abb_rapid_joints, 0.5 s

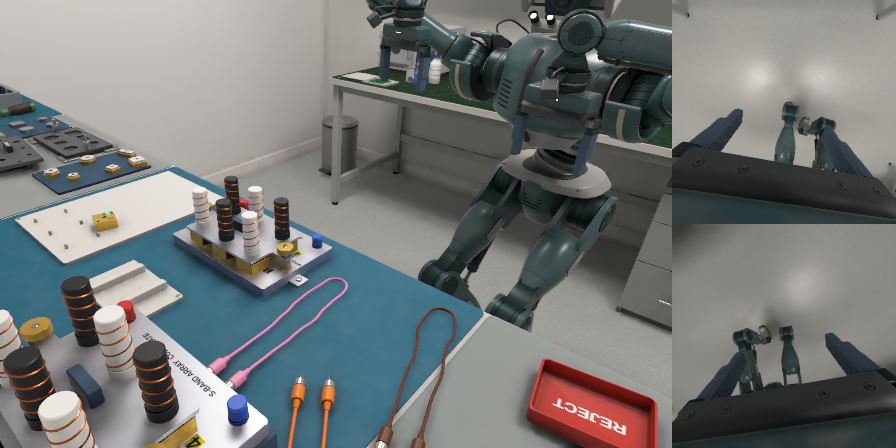R joints 135 45 -106 109 -55 97 -119, 373 -184 198, 0 0 -100, 0 -100 0, 110. L joints 123 51 -101 110 -66 97 -122, 399 217 142, 0 0 -100, 0 -100 0, 110. Torso joints 272. Base. Camera 1165 607 430, -53 -69 -49, -80 60 3
T_ROB_R: MoveAbsJ [135.4,45.4,-105.6,108.8,-55.0,97.0,-118.8], vmax, fine, tool0;
T_ROB_R: g_MoveTo 110.0;
T_ROB_L: MoveAbsJ [122.8,51.5,-101.4,110.3,-66.1,96.7,-121.7], vmax, fine, tool0;
T_ROB_L: g_MoveTo 110.0;
Set_torso [272.0];
Set_base [0.0,0.0,0.0];

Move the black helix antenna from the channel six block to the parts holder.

T_ROB_R: MoveAbsJ [135.3,45.3,-105.6,108.7,-55.0,97.0,-118.8], vmax, fine, tool0;
T_ROB_L: MoveAbsJ [122.8,51.5,-101.5,110.2,-66.1,96.7,-121.8], vmax, fine, tool0;
Set_base [136.6,-30.4,3.7];
